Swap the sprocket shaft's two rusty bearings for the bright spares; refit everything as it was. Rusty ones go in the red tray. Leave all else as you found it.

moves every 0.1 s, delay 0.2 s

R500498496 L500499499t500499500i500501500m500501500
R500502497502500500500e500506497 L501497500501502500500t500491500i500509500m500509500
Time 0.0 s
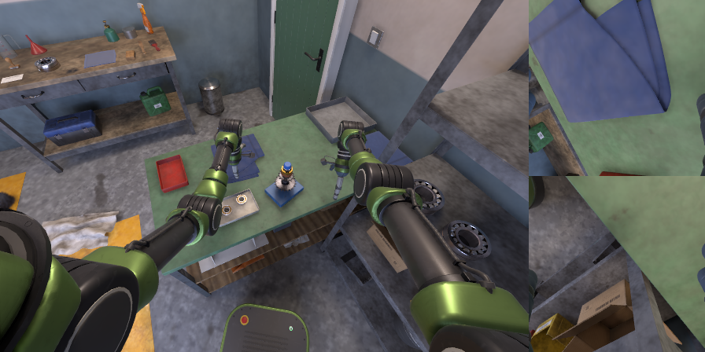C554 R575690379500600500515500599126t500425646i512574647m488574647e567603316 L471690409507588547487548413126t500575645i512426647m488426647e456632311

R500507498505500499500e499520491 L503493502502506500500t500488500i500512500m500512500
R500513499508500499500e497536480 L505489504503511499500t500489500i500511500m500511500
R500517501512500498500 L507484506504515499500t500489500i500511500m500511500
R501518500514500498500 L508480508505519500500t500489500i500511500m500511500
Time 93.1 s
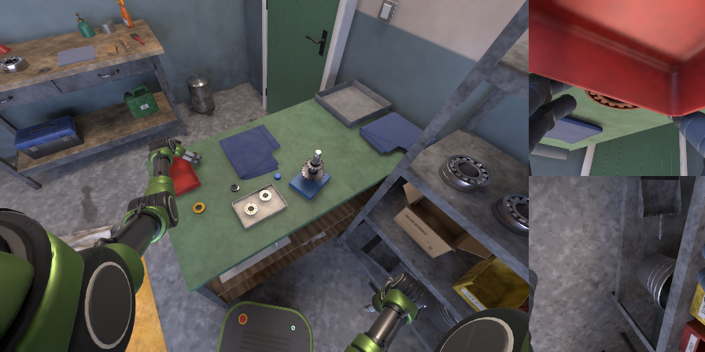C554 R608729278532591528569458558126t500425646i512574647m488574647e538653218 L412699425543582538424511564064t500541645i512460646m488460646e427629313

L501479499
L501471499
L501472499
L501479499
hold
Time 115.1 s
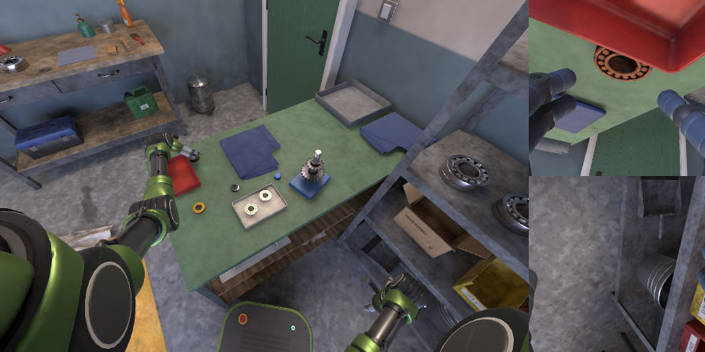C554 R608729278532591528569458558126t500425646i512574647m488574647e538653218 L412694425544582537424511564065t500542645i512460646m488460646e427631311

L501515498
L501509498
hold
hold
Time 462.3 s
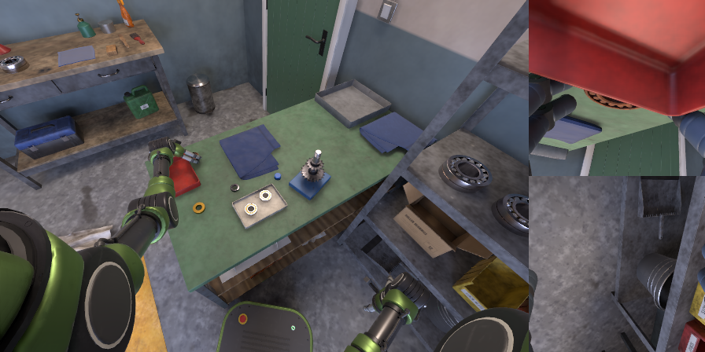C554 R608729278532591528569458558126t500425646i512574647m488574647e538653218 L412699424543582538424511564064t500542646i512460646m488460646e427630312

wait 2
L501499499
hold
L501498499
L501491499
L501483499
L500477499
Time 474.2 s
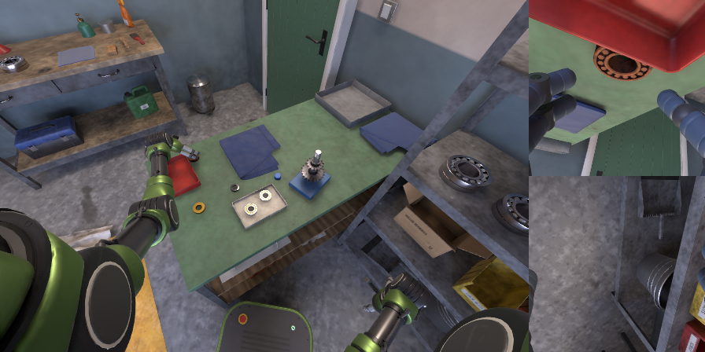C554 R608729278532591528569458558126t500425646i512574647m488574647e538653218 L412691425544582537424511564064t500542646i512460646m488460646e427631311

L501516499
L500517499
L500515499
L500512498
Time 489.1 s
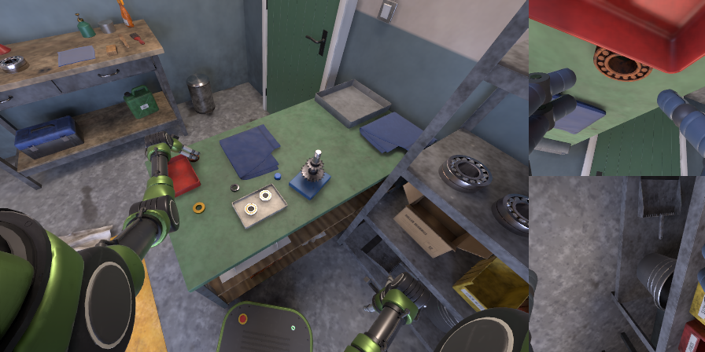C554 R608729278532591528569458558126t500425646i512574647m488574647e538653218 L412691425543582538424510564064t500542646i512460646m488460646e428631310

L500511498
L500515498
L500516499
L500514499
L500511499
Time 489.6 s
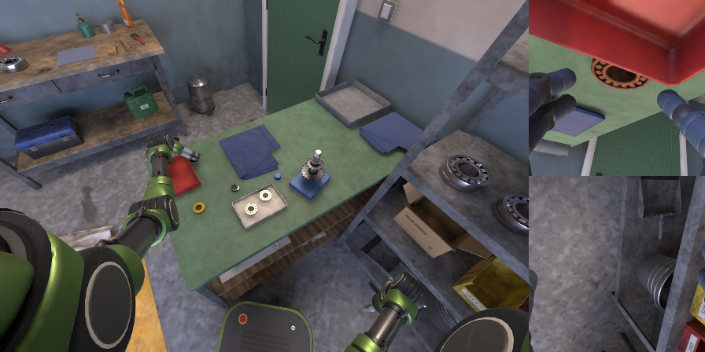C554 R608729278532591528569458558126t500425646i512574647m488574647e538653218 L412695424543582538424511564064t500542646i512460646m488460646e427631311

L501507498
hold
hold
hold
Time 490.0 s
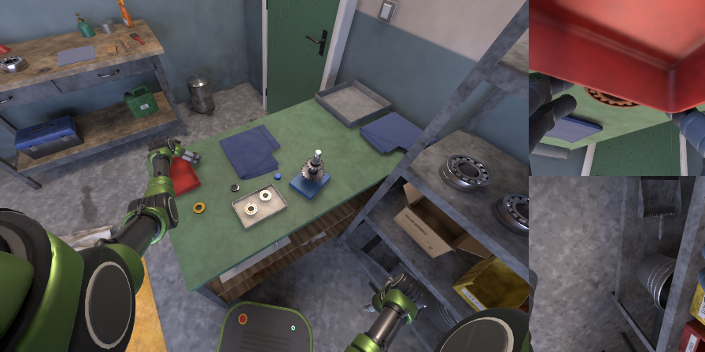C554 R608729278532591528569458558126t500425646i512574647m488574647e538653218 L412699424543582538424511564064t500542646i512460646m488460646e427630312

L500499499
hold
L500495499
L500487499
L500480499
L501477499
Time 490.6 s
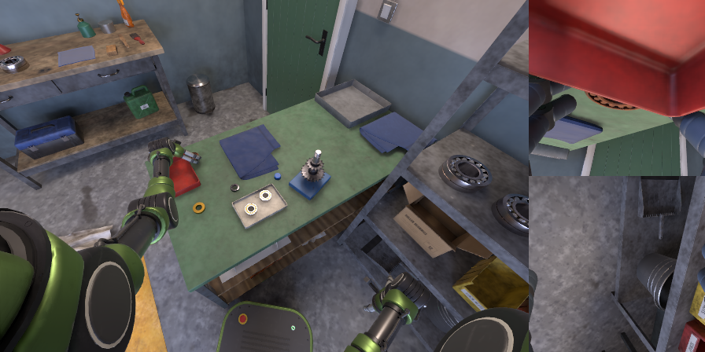C554 R608729278532591528569458558126t500425646i512574647m488574647e538653218 L412698424543582538424510564065t500542646i512460646m488460646e427630311

L501480499
L501486499
hold
hold
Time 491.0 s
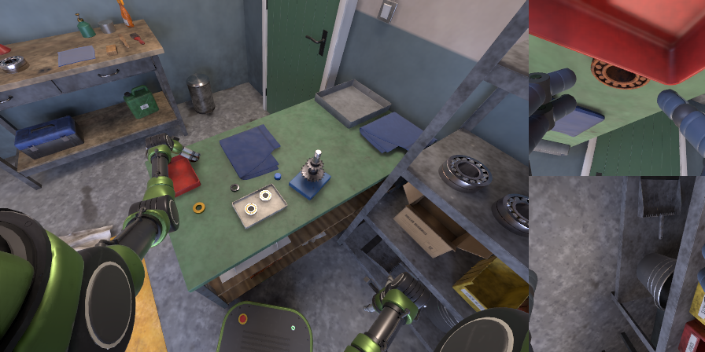C554 R608729278532591528569458558126t500425646i512574647m488574647e538653218 L412692424543582538424510564065t500542646i512460646m488460646e427632310

hold
L501505499
L501511500
L502516500
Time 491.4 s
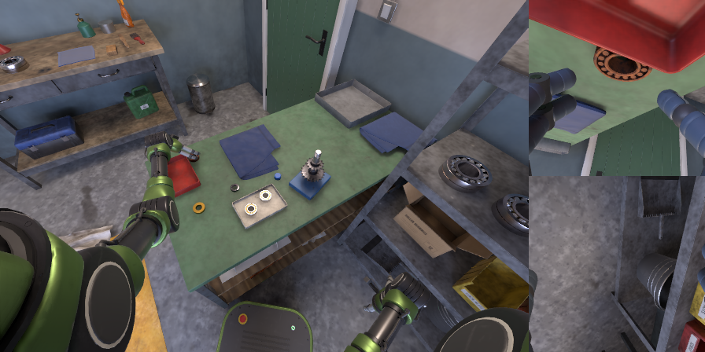C554 R608729278532591528569458558126t500425646i512574647m488574647e538653218 L412692424543582538424510564065t500542646i512460646m488460646e427632310

L501516500
L501515499
L500512499
hold
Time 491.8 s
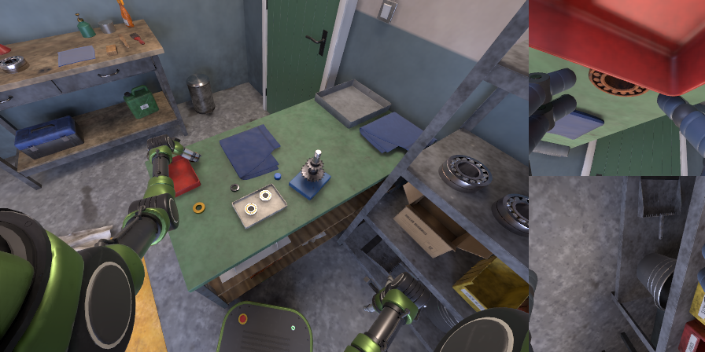C554 R608729278532591528569458558126t500425646i512574647m488574647e538653218 L412697425543582538424511564065t500542646i512460646m488460646e427630312

hold
L501499499500499500500
hold
hold
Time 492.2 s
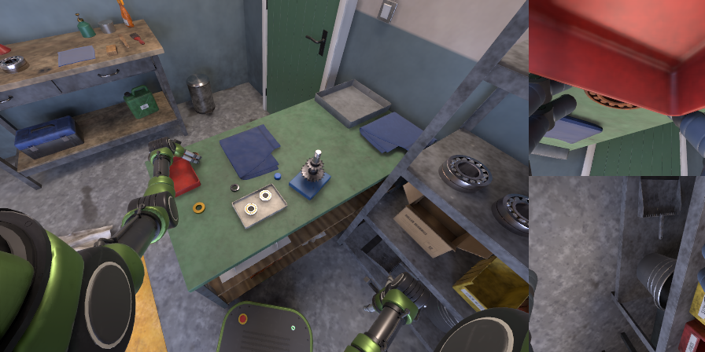C554 R608729278532591528569458558126t500425646i512574647m488574647e538653218 L412699425543582538424511564064t500542646i512460646m488460646e427630312

hold
hold
L500491498
L500483498t500499500
L500477499
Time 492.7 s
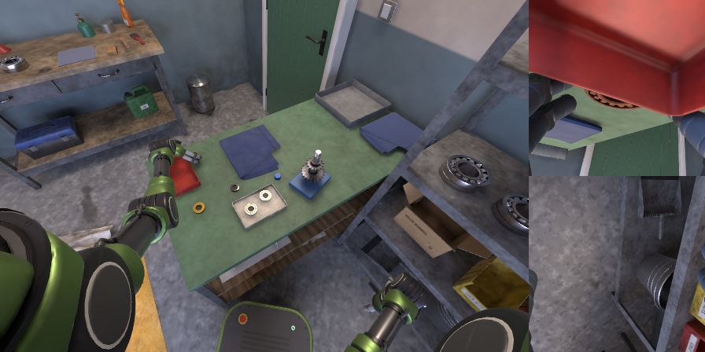C554 R608729278532591528569458558126t500425646i512574647m488574647e538653218 L412698425543582538424511564065t500542646i512460646m488460646e427630312

L501477499
L501483499
hold
hold
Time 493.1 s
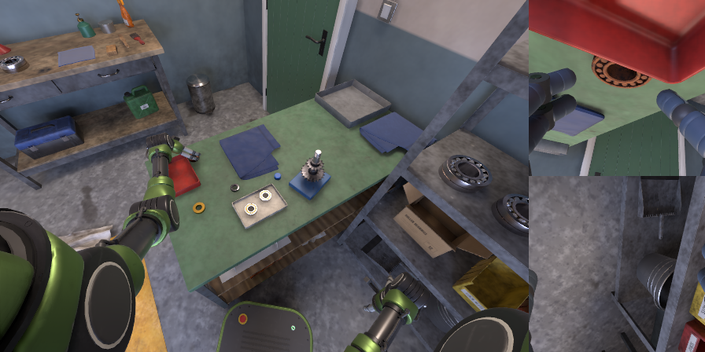C554 R608729278532591528569458558126t500425646i512574647m488574647e538653218 L412691425543582538423511563064t500541646i512460646m488460646e428632310

hold
L500499499
hold
L500502499
L500508499
L500513499500501500500
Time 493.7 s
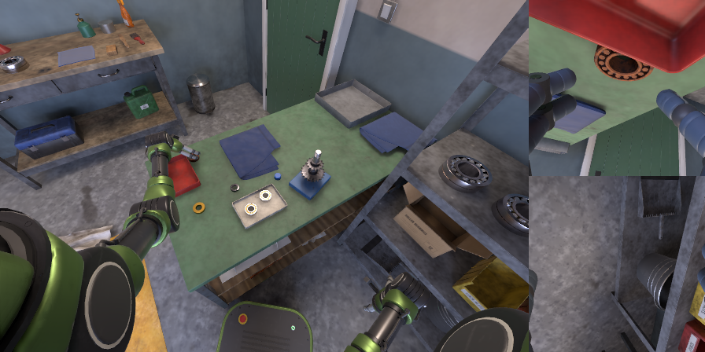C554 R608729278532591528569458558126t500425646i512574647m488574647e538653218 L412692425543582538424511564064t500541646i512460646m488460646e428632310

L500516499
L500515499
L500513498
L500509498
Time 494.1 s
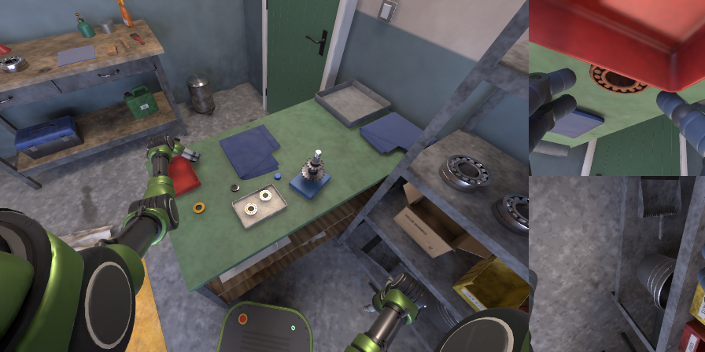C554 R608729278532591528569458558126t500425646i512574647m488574647e538653218 L412696425544582537424511564064t500541646i512460646m488460646e427630312

hold
hold
hold
Lt500501500
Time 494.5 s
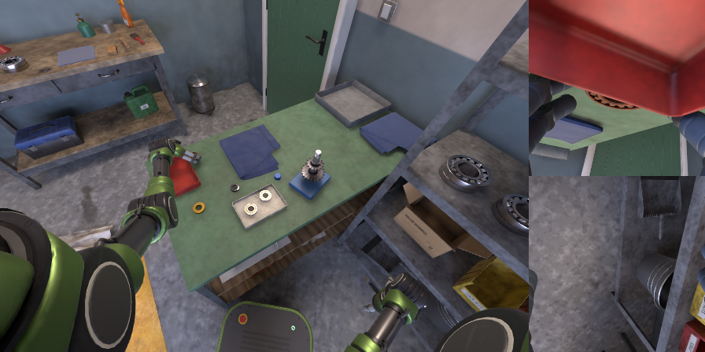C554 R608729278532591528569458558126t500425646i512574647m488574647e538653218 L412699424543582538424511564064t500541645i512460646m488460646e427630312

hold
L500498499
L500491499
L500483499
L501478499
L501478499
L501484499
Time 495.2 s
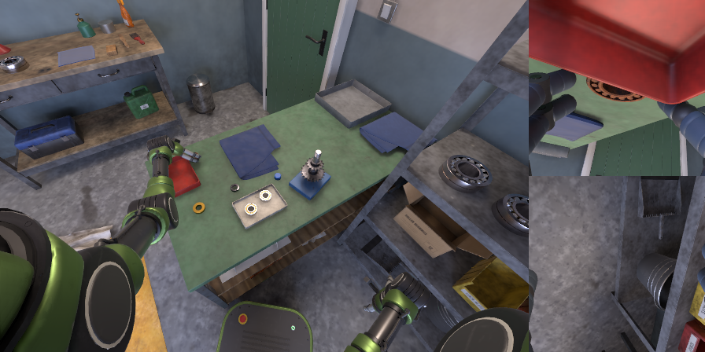C554 R608729278532591528569458558126t500425646i512574647m488574647e538653217 L412695424543582538424511564064t500542645i512460646m488460646e427631311

L501490499
hold
hold
hold
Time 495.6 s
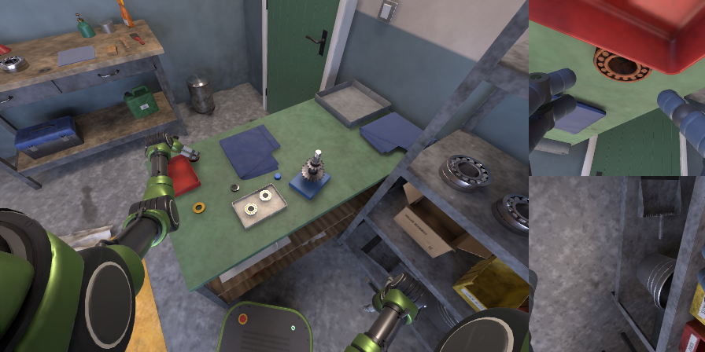C554 R608729278532591528569458558126t500425646i512574647m488574647e538653218 L412691424543582538424511564065t500542645i512460646m488460646e427631310

L501505499
L501511499
L501516499
L500516500
L500514499
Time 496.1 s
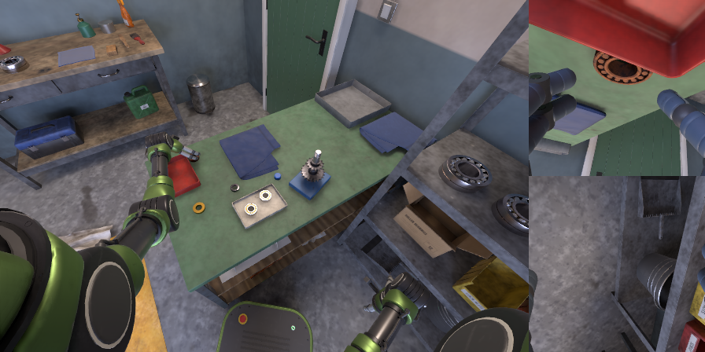C554 R608729278532591528569458558126t500425646i512574647m488574647e538653218 L412694425543582537424511564065t500542645i512460646m488460646e427631311

L500511499
L501507498
L501503499
hold
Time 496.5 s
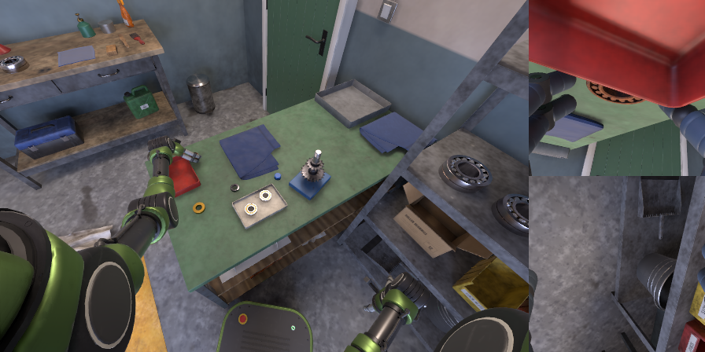C554 R608729278532591528569458558126t500425646i512574647m488574647e538653217 L412698425544582537424511564065t500542645i512460646m488460646e427630312

hold
hold
L500491499
L500483499
L500477499
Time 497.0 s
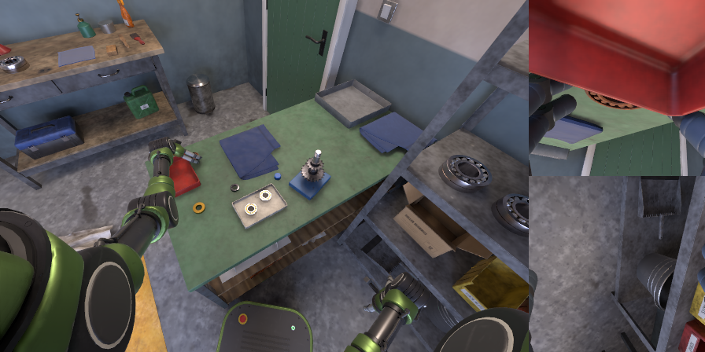C554 R608729278532591528569458558126t500425646i512574647m488574647e538653218 L412699425543582538424511564064t500542645i512460646m488460646e427630312

L501477498
L501483498
hold
hold
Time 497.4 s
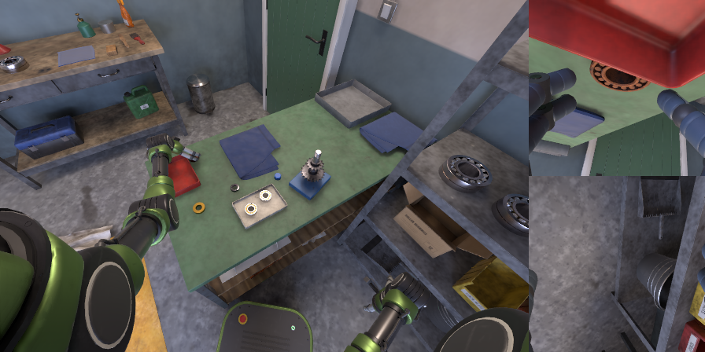C554 R608729278532591528569458558126t500425646i512574647m488574647e538653218 L412692425543582538424511564065t500542645i512460646m488460646e427631311

hold
hold
L500505499
L500511499
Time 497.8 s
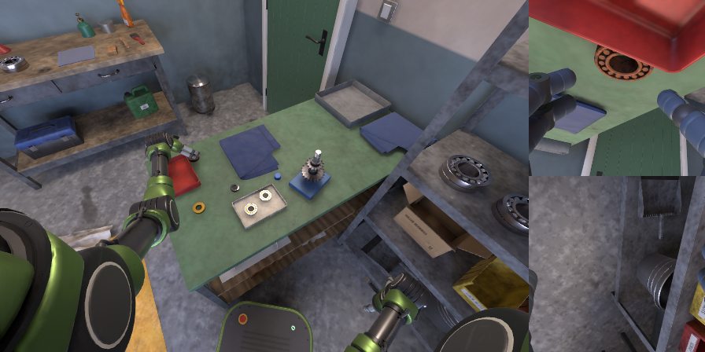C554 R608729278532591528569458558126t500425646i512574647m488574647e538653217 L412691424543582537424511564065t500542645i512460646m488460646e428631310

L500516499
L500516499
L500514499
L501511499
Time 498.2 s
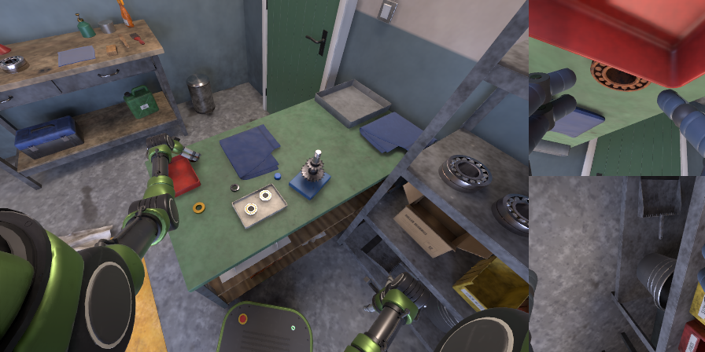C554 R608729278532591528569458558126t500425646i512574647m488574647e538653218 L412696425544582537424511564065t500542645i512460646m488460646e427630312

L501507499
hold
hold
hold
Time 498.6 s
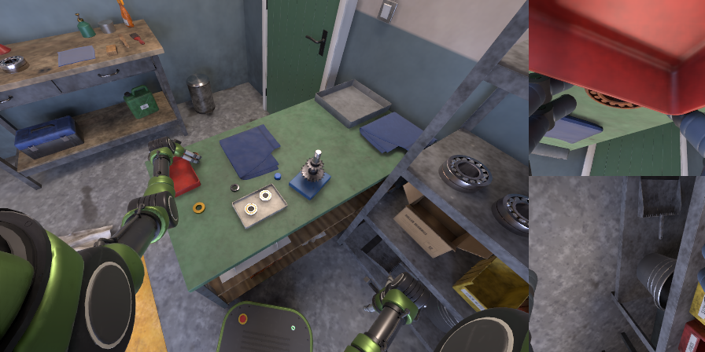C554 R608729278532591528569458558126t500425646i512574647m488574647e538653218 L412699425543582538424511564064t500542645i512460646m488460646e427629313

L500491499
L500483499
L500477499
L501477498
L501484498
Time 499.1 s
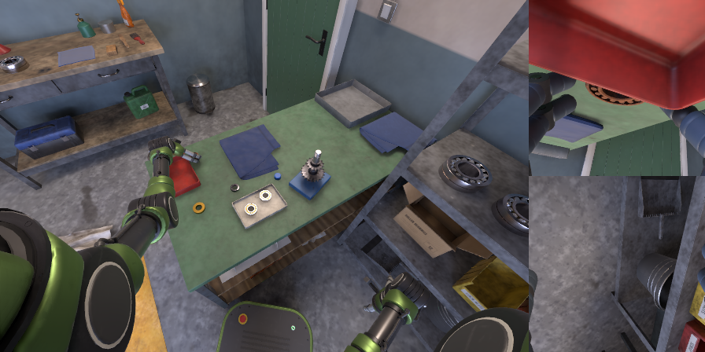C554 R608729278532591528569458558126t500425646i512574647m488574647e538653217 L412695425543582538424511564065t500542645i512460646m488460646e427630311

hold
L500496499
hold
hold
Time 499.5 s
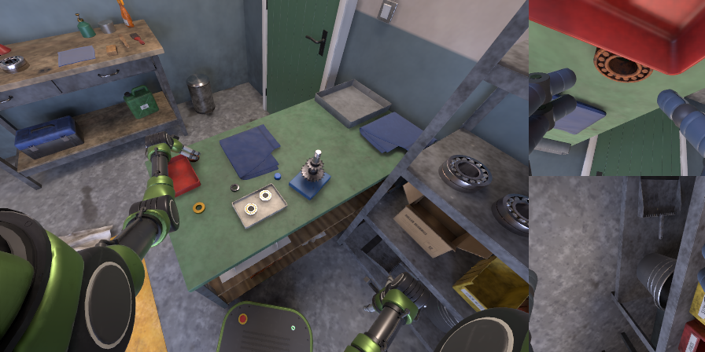C554 R608729278532591528569458558126t500425646i512574647m488574647e538653218 L412691425543582537424511564065t500542645i512460646m488460646e427631311

hold
L500505499
L500511499500499500500
L500515499
L500516499
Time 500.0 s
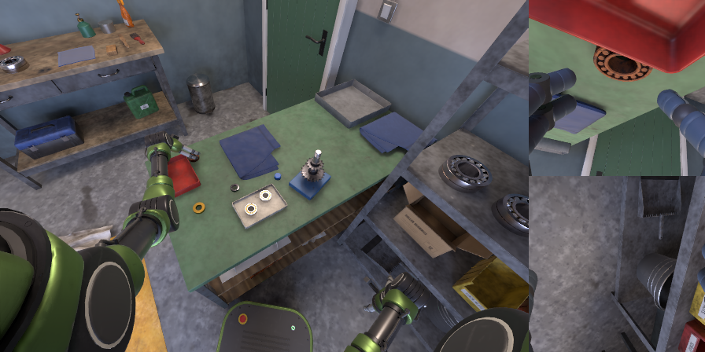C554 R608729278532591528569458558126t500425646i512574647m488574647e538653218 L412692425543582537424511564065t500542645i512460646m488460646e427631311

L501514499
L501512499
hold
hold
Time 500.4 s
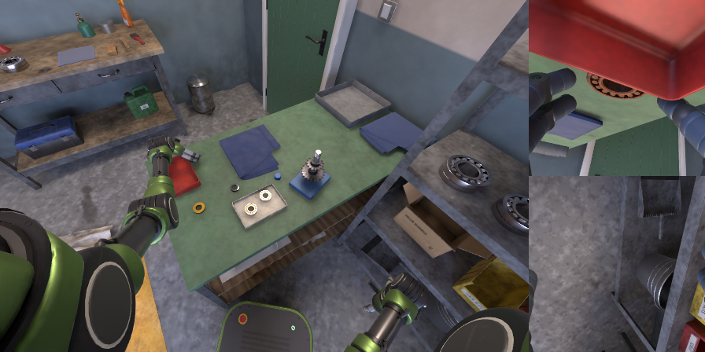C554 R608729278532591528569458558126t500425646i512574647m488574647e538653218 L412697425543582538424511564065t500542645i512460646m488460646e427630312

hold
hold
L500491499
L500483499
L500477499
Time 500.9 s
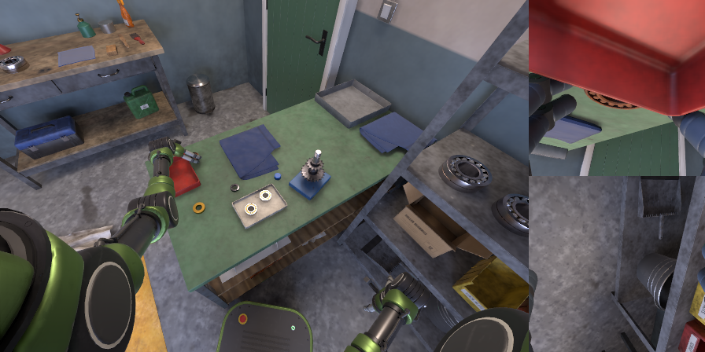C554 R608729278532591528569458558126t500425646i512574647m488574647e538653218 L412699425543582538424511564065t500542645i512460646m488460646e427630312

L501478498
L501484498
hold
hold
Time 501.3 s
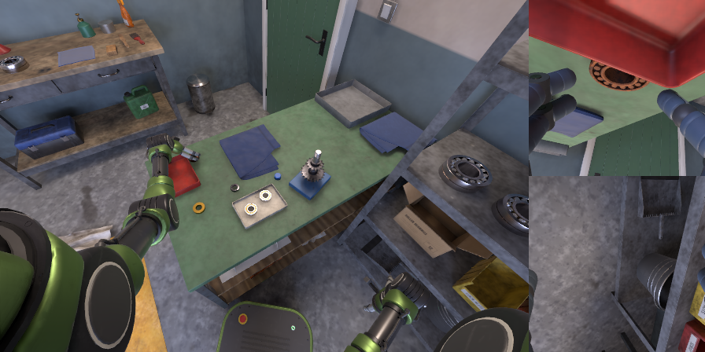C554 R608729278532591528569458558126t500425646i512574647m488574647e538653218 L412692425543582538423511563065t500542645i512460646m488460646e428631311

hold
hold
L500504499
L501510499
L501515499
